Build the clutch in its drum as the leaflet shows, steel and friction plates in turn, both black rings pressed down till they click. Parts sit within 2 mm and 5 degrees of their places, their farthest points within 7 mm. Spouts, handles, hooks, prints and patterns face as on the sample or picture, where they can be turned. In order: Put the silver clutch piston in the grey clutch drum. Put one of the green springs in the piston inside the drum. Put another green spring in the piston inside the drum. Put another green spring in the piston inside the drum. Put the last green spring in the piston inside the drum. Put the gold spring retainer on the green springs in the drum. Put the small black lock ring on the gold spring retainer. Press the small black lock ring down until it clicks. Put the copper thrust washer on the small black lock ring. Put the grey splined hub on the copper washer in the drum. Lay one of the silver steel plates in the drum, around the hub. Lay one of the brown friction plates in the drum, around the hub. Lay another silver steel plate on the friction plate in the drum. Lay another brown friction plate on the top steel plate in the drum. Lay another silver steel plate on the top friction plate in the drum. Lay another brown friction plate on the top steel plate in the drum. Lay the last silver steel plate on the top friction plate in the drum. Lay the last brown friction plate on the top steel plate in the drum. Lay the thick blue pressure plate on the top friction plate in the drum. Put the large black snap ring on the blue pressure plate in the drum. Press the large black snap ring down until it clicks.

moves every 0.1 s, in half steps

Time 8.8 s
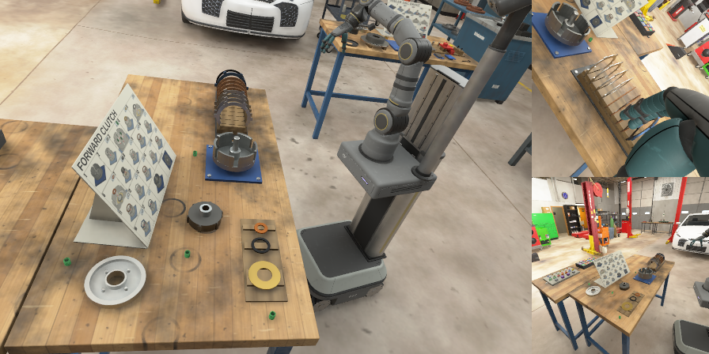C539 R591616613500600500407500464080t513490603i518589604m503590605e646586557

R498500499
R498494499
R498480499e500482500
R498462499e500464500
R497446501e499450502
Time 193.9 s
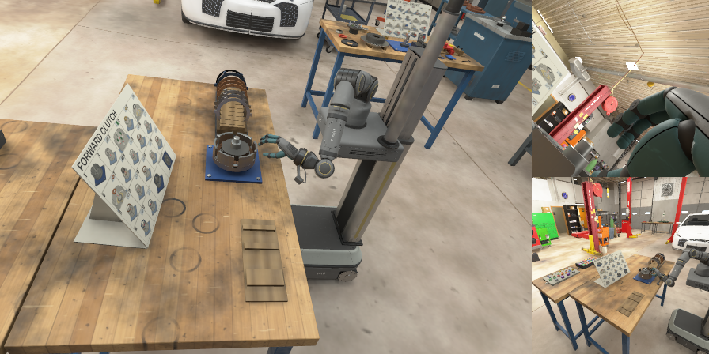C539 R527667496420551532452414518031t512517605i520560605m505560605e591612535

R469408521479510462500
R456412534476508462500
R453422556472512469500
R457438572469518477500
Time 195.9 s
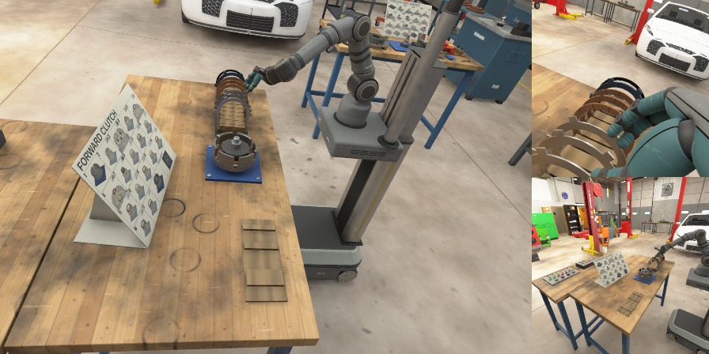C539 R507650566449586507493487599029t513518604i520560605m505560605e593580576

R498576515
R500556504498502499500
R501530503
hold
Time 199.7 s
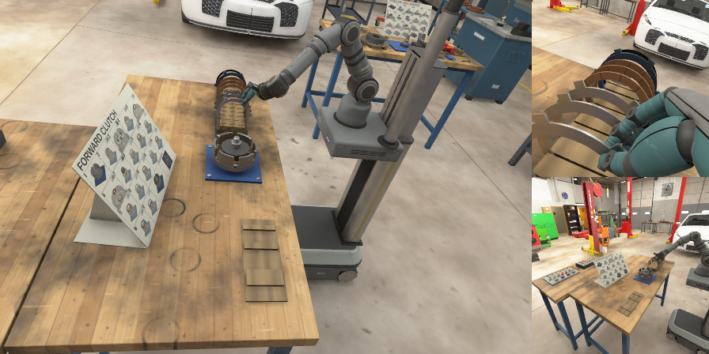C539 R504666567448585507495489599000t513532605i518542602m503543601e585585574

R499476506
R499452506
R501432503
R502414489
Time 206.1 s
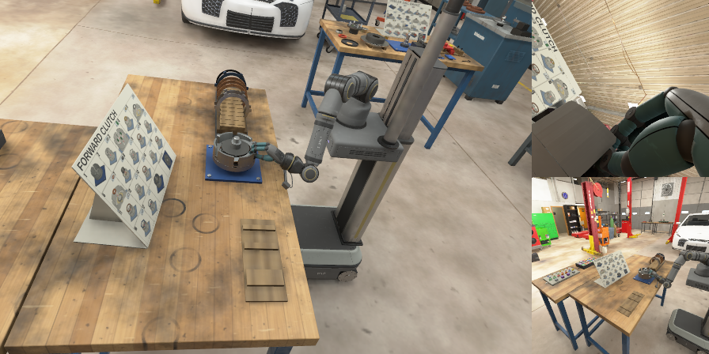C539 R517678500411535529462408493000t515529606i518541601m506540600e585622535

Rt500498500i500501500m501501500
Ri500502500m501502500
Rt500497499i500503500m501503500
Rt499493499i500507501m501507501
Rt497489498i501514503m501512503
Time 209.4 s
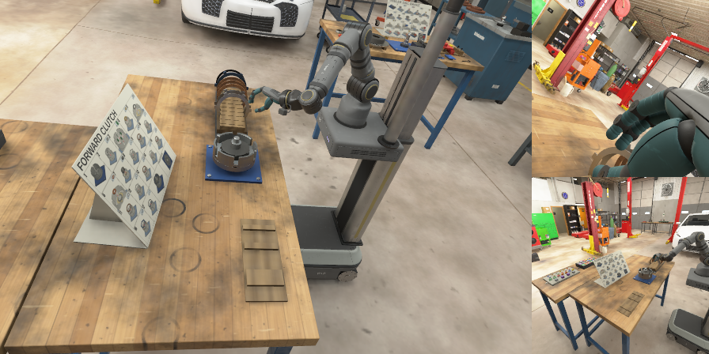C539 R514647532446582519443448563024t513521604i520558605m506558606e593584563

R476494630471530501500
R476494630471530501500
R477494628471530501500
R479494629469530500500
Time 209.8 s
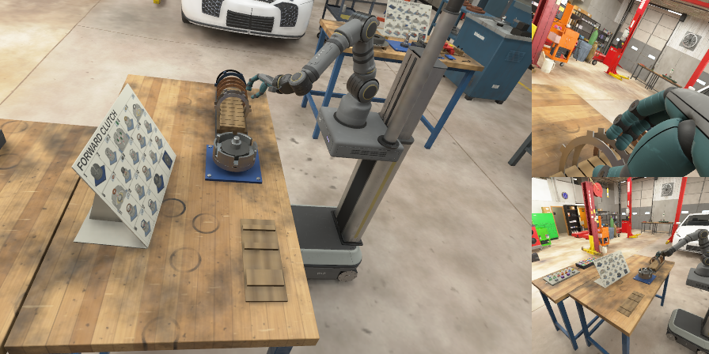C539 R510647555448584513457460581024t513521604i520558605m506558606e598578572

R479494629470530499500
R476496630470530499500
R477496628471528501500
R477494628471528501500
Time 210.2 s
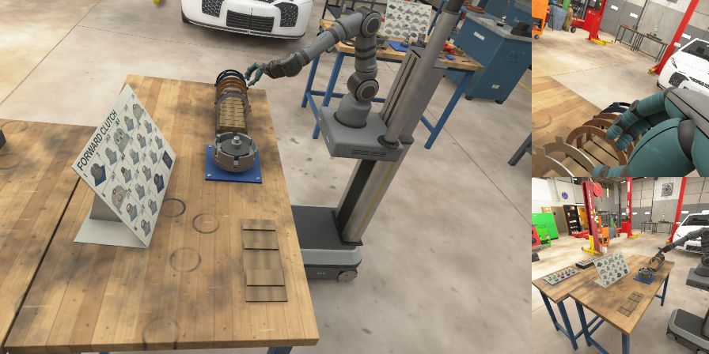C539 R507646578449586507473477593024t513521604i520558605m506558606e602576579

R478498627471528501500
R479514622472528500500
R480536612474526501500
R486564578483518501500
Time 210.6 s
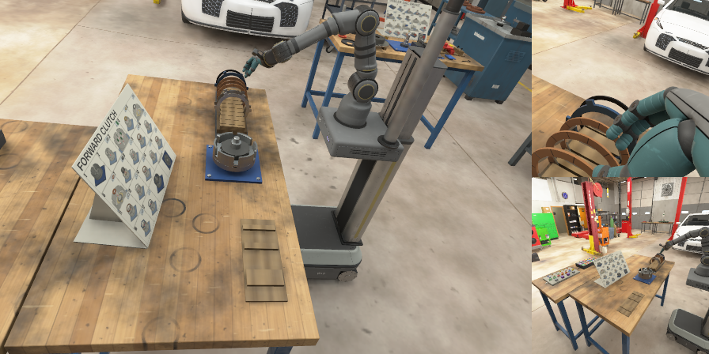C539 R504650598450586500489493599024t513521604i520558605m506558606e601575583

R492582542490510501500
R497576512
R499556502
R500530500e485508505
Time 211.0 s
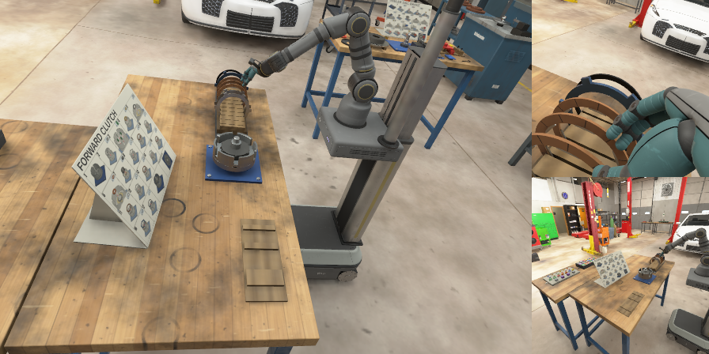C539 R503662602449586500492496600024t513521604i520558605m506558606e595578584

hold
hold
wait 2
R497502501t500504500i500496500m499494499
R496506500501500498500
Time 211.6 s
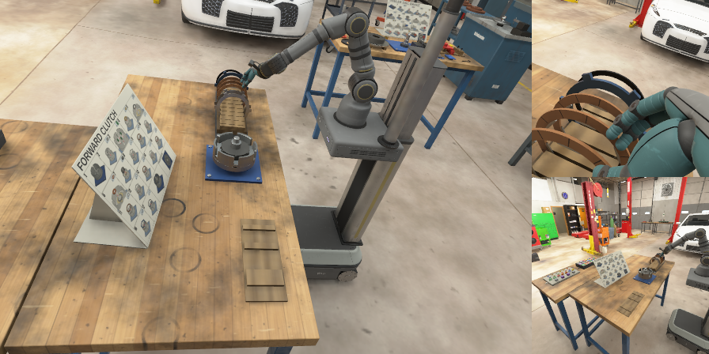C539 R503663601449586500492496600023t513521604i520557605m506557606e594579584

R493512500
R490518501t500503500i500496500
R490520501t500503500m500499500
R490518501
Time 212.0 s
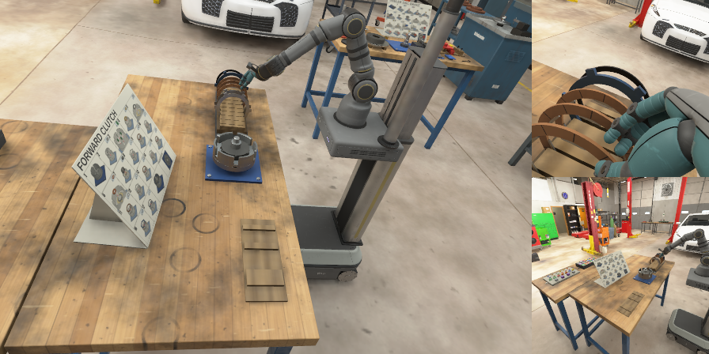C539 R502666601450587500492495600014t513525604i520552605m505552605e591580584

R493510500t500503500i499499500m500498500
Rt500501500i500499500m500499500
Rt500504499i499498500m500499500
Rt501511496i499494498m500495498
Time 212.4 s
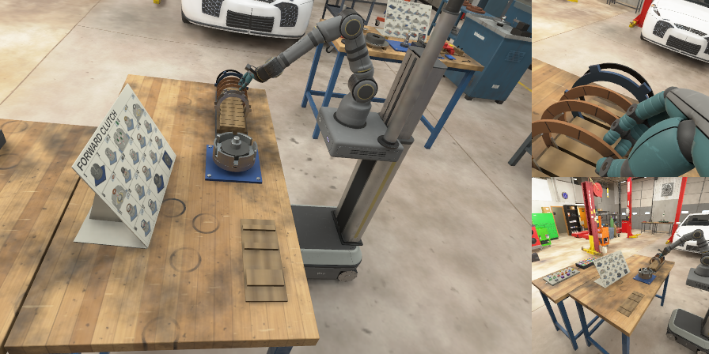C539 R501667601450586500492495600010t513528604i520551605m505551605e590581584

Rt500502500i500499500m500499500
Rt499502501i498494499m499493498
Rt500501502i498490496m499491495
Rt501508499m499491495
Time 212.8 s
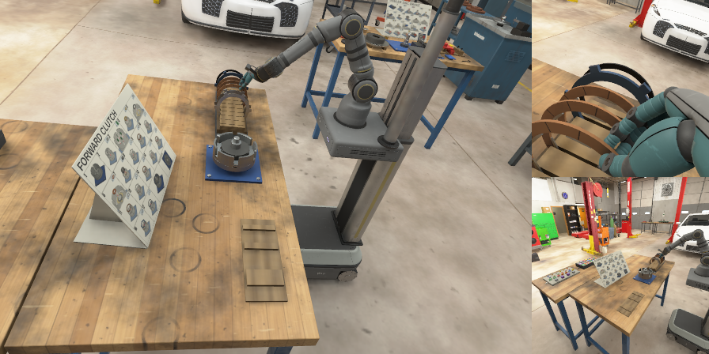C539 R501667601450586500492495600001t513531604i518545604m504545603e590581584

Rt502513496i499490495m500491494
Rt502516495i499491495m500491494
Ri499491495
hold
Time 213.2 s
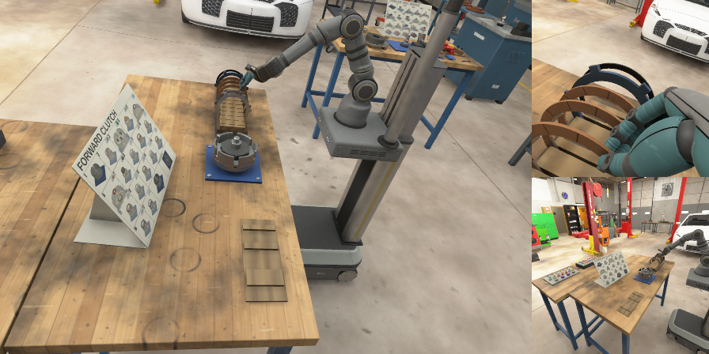C539 R501667601450586500492495600000t513531605i518542602m507542601e590581584

hold
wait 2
R499488502
R500474504
R499450506
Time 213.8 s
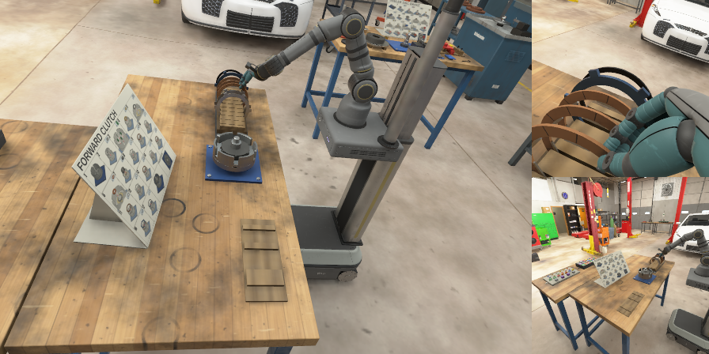C539 R501665602450586500492496600000t513531605i518542602m506542601e591580584

R500428504
R499408497
R500394493
R502384489502500501500
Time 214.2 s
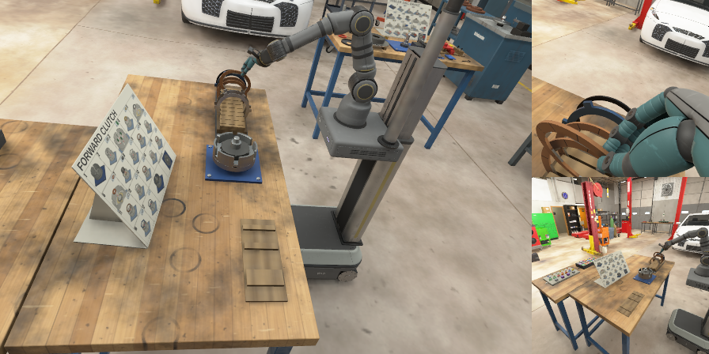C539 R501648601450586500492495600000t513530605i518540601m506541600e598577585

R503380483504496500500
R509400454513488501500
R512430421522480502500
R516466395530474504500
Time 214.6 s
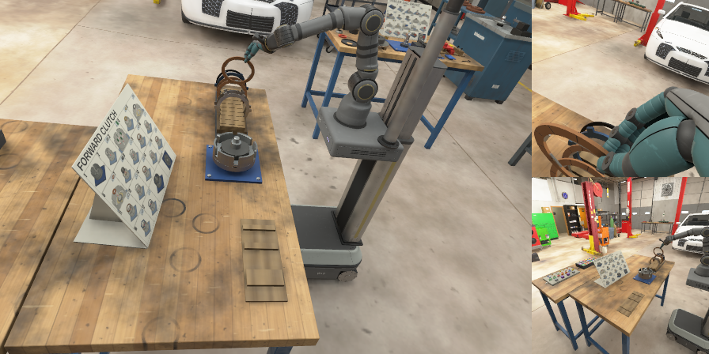C539 R502632592449586504484486598000t513530605i518540601m506541600e605574584

R516492386534472506500
R518508383534470506500
R518512383535470504500
R518512383535470504500
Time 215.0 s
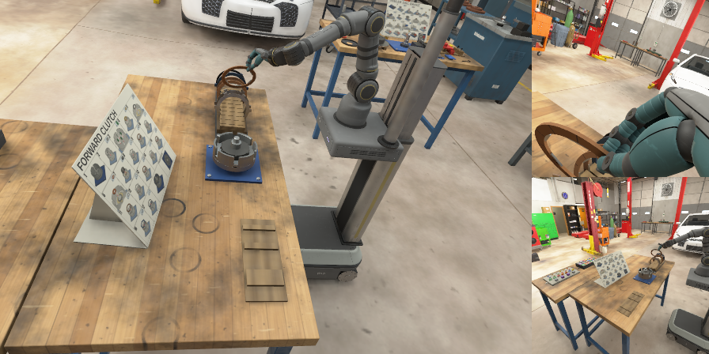C539 R505632571445583512468465588000t513530605i518540601m506541600e605574580

R517512385535470504500
R518514383534468506500
R519512386534468506500
R519512386534470506500
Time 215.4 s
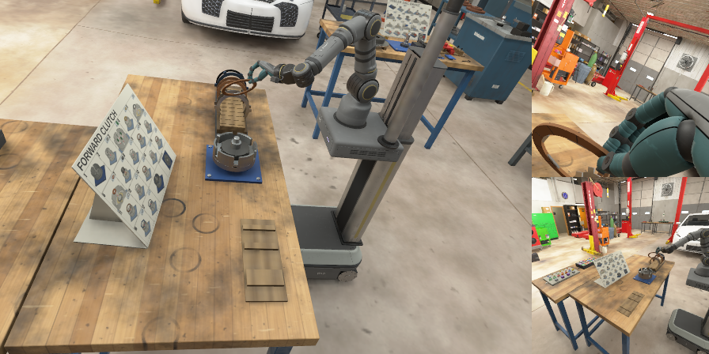C539 R508634550439577518454447571000t513530605i518540601m506541600e601577574

R519512386535470504500
R517512385535470504500
R519512386535470504500
R519512386534470506500
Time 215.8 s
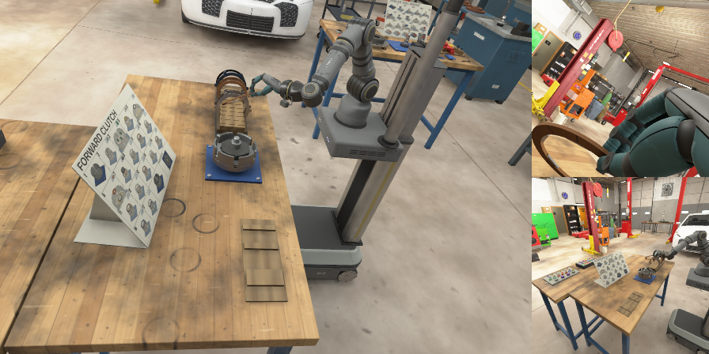C539 R512636529434571523444433548000t513530605i518540601m506541600e596581566

R519512386534468506500e475534452
R519512386534468506500
R519516390534470506500
R519534406532476512500
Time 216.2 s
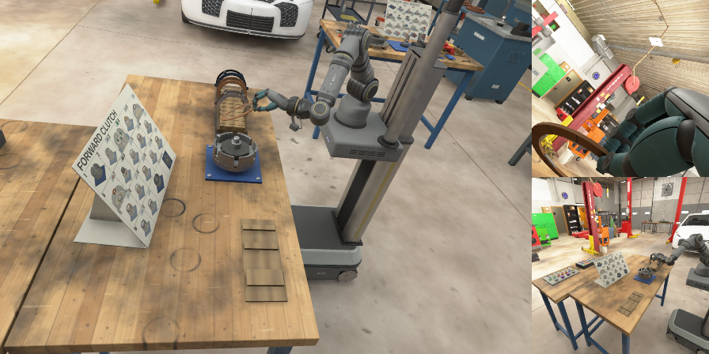C539 R515639509427564525440423522000t513530605i518540601m506541600e592587557

R516556426530482520500
R512576456525488529500
R510582480520494533500
R507568497513498529500
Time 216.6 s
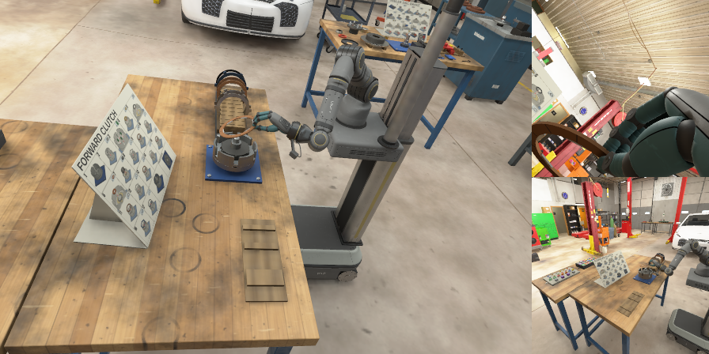C539 R517651501416547529453412505000t513530605i518540601m506541600e589599546

R504546500507498520500
R502522501
hold
R499500502502500501500
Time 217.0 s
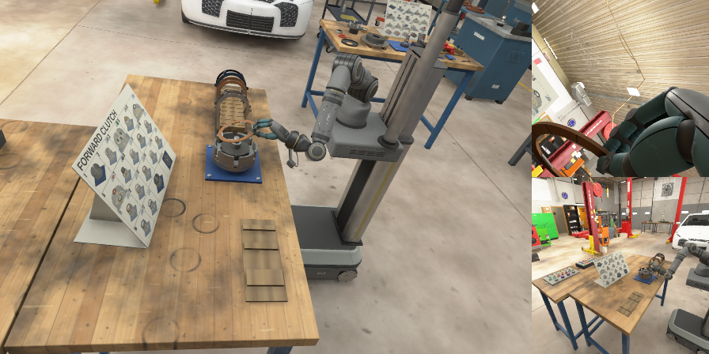C539 R517656501413540529459409503000t513530605i518540601m506541600e588605541

hold
hold
R498506503497502501500
R498512503492506502500
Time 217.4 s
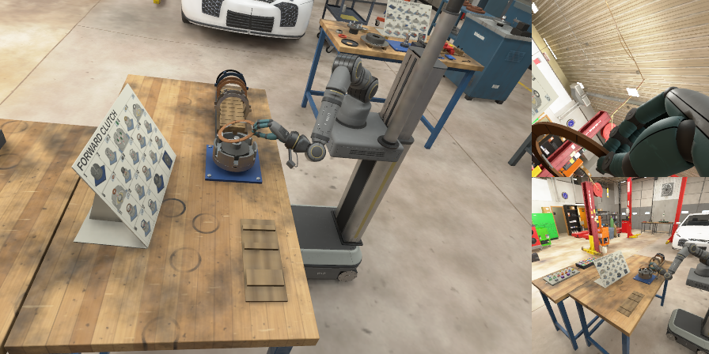C539 R517656501413540529459409504000t513530605i518540601m506541600e588605541

R498522503486510503500
R496528502483512506500
R498528503485510505500
R498522503488508505500
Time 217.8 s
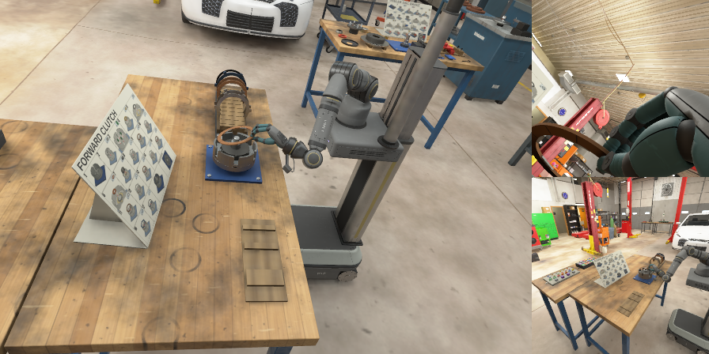C539 R516661501414540531462408514000t513530605i518540601m506541600e586611539

R499518502
R499522502498502503500
R500532500501500505500
R502540501
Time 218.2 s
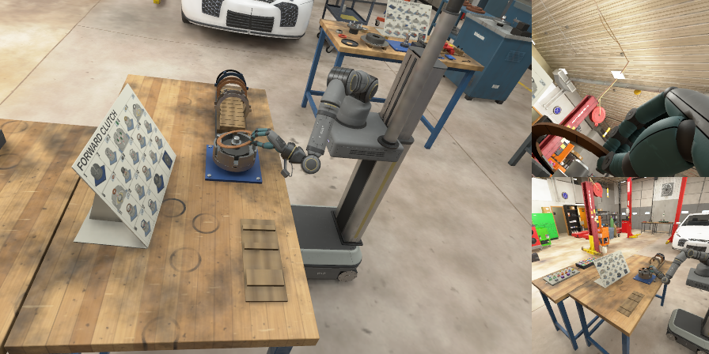C539 R516666501413539532465408516000t513530605i518540601m506541600e586616537

R502542501501500505500
R502542501501500505500
R502540501502500504500
R503536502
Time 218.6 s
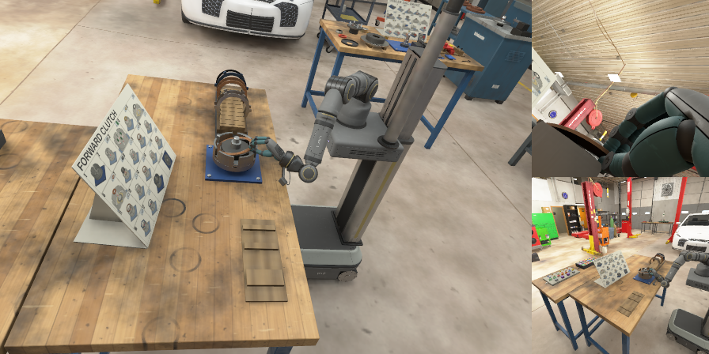C539 R517673501412536532467407515000t513530605i518540601m506541600e585623534

R503530502502500501500
R502524501
hold
R500506500
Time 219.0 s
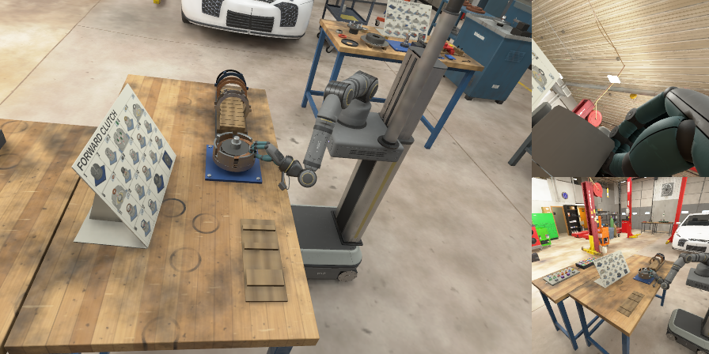C539 R517677500412535533468406515000t513530605i518540601m506541600e586627533

hold
hold
hold
Rt502515495i499494497m498494496
Rt501507498i500497498m499497498
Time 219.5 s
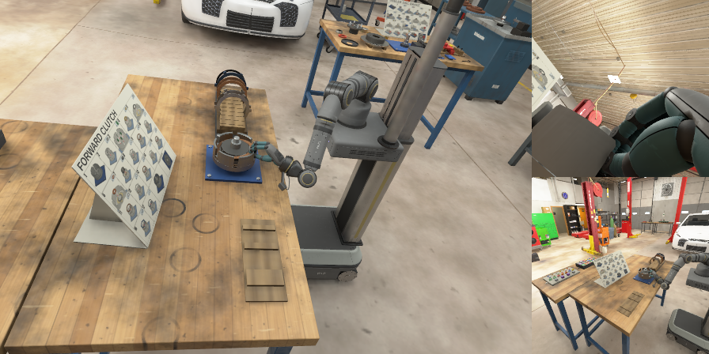C539 R517677500412535533468406515000t512530605i518540601m505541600e586627533

Rt500499500i500501500m501500500
Rt500499500m501501500
Rt500499500i500502500m501502500
Rt500498499i500502500m500503500
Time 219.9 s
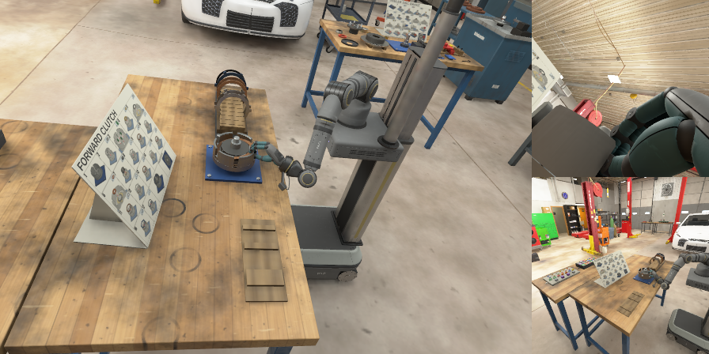C539 R517677500412535533468406515002t512527606i518541601m506542600e586627533

Rt500496500i500504501m501504501
Rt500491499i501512503m501511503
Rt501492499i501513504m500511504
Rt501494498
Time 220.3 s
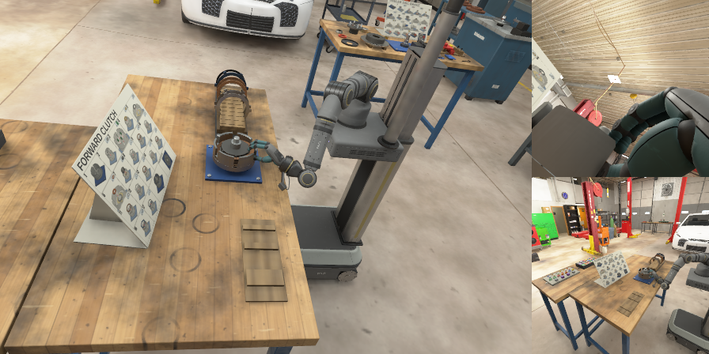C539 R517677500412535533468406515020t513520605i519553604m507553603e586627533

Ri501505501m500505502
Rt500498499m499503501
Rt500499500i501501500m499502501
hold
R502500501t500499501i500501501
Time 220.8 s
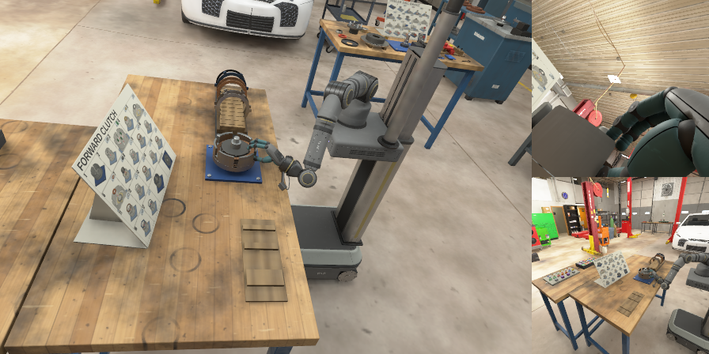C539 R517677500412535533468406515023t513520603i520556605m506557605e586627533

R504500500
R507500500t500500501
R511500497
R515500495e514498492
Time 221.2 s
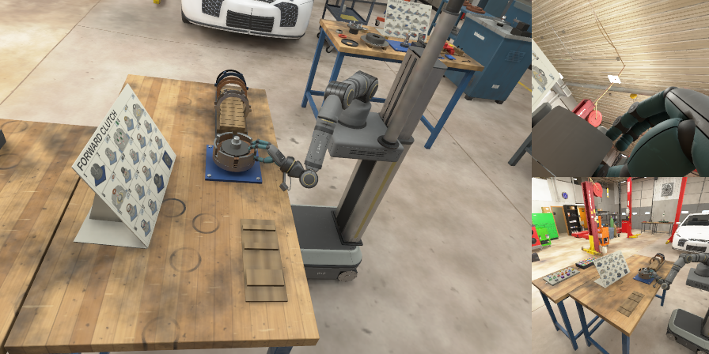C539 R519677500412535533468406515023t513521604i520557606m506557605e586627533

R517498494e518496490
R517498494e522496487
R523490493499500497500t499500500e523486488
R530480488497502493500t500501500e528476489
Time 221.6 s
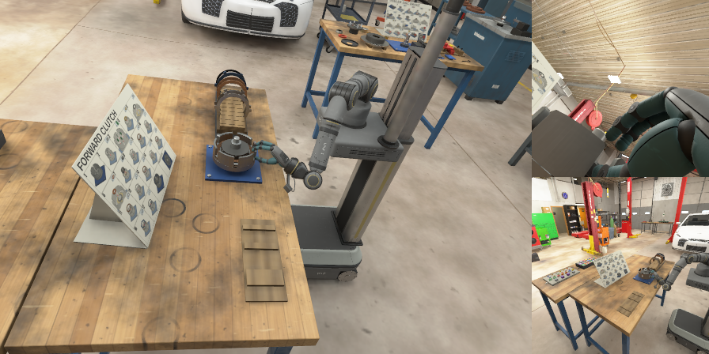C539 R523677498413536532467407515023t513521604i520557606m506557605e589626531

R533460487496504484500e534448494
R529440487491506472500t500501500
R512422495489508463500
R495412504485506459500
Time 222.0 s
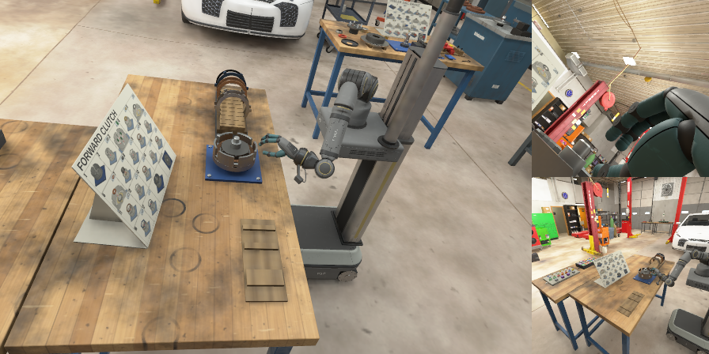C539 R527667496421552533452415521022t513522604i520557606m506557605e594614532

R475408518482506459500
R461408530480506460500
R452418553474510466500
R452434574469516474500
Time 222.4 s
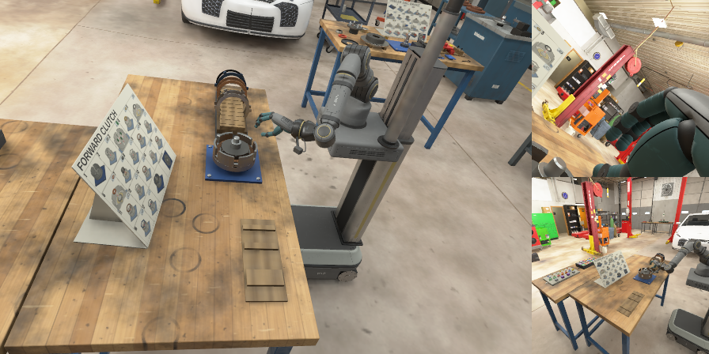C539 R521652502437573527436432534022t513522604i520557606m506557605e593597544

R462456591467524485500
R470474601468530495500
R476486607469532500500
R478490608468534502500
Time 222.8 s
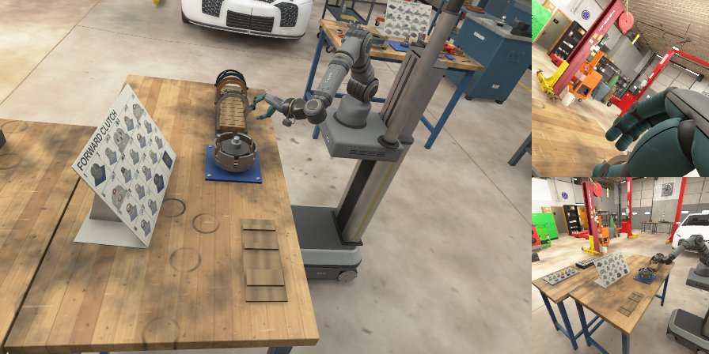C539 R516648520444580522441443558022t513522604i520557606m506557605e593588555

R478492611468534502500
R479492609468534502500
R479492609468534502500
R478492608468536502500
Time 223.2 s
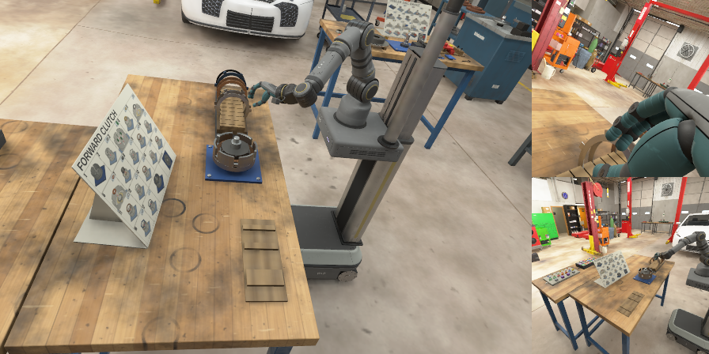C539 R513646539447583517457456579022t513522604i520557606m506557605e595583563

R478492608468536502500
R479494609470534503500
R479492609470534503500
R479494609468534502500
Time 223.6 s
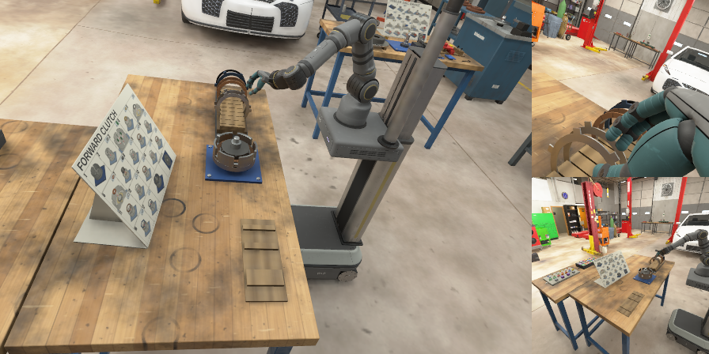C539 R509645558448585512476472593022t513522604i520557606m506557605e597579571

R479506606468534502500
R481524603471532501500
R485552580478524501500
R489578549486514501500
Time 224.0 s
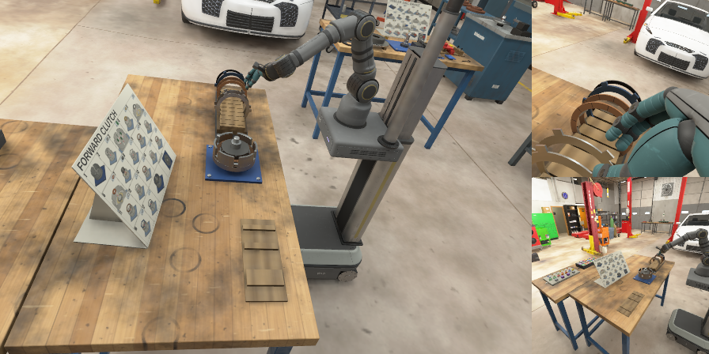C539 R506651574449586507494488599022t513522604i520557606m506557605e597578575

R495582520
R498566508
R501536503
R501516503500502500500
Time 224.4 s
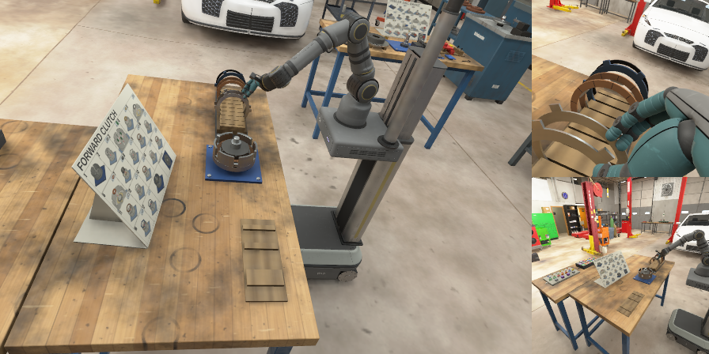C539 R506662576449586506495490599022t513522604i520557606m506557605e592581574

hold
hold
hold
R496506502t500503500i500495499m500496500
R491514504500498500500t500504500i500494499m500495500e486508503
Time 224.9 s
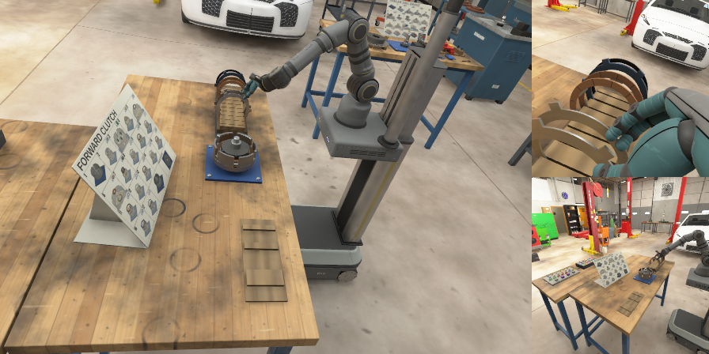C539 R506662576449586507496490599021t513522604i520556606m506556605e591581574

R485522505t500504500i500495500
R485522505t500502500i500499500m500499500
R489514503t500505499i500498500m499498499
Rt500501500i500499500m500499500
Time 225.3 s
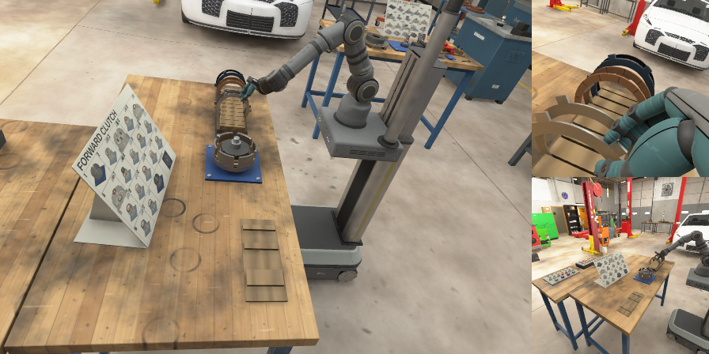C539 R504666576449586506495489599013t513526604i520552605m506552605e588583574

R499502502t500504499i500498499m500498499
Rt501510497i499494498m500495498
Rt500501500i500499500m500499500
Rt499502501i498494499m498494499
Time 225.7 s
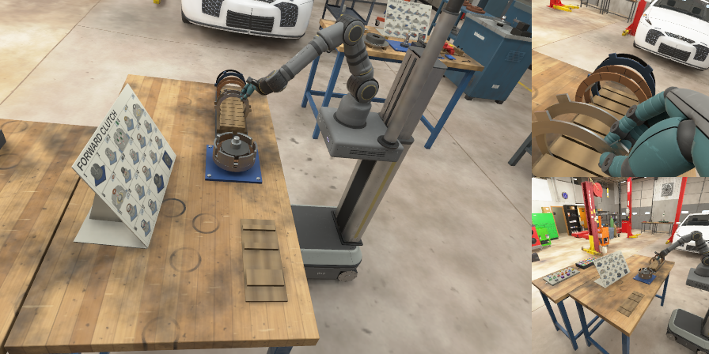C539 R504666576449586506495489599002t514533603i519547604m505549604e588583574

Rt500507500i498490496m499492497
Ri498490496m499491496
Rt502511497i499491496m500493496
Rt503515494i499491495m500491494
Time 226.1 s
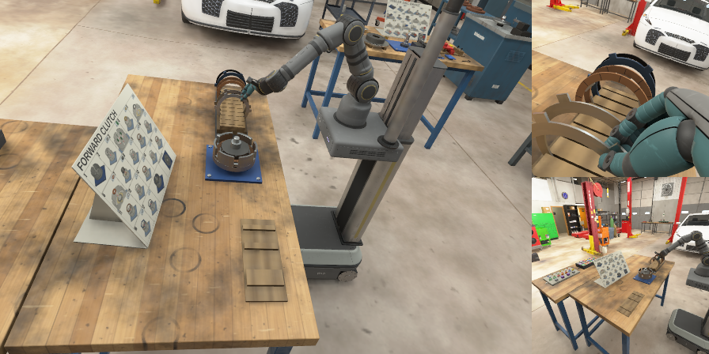C539 R504666576449586506495489599000t513532605i518543603m504544602e588583574

Ri499491495
Rt502515495i499491495m500491494
hold
hold
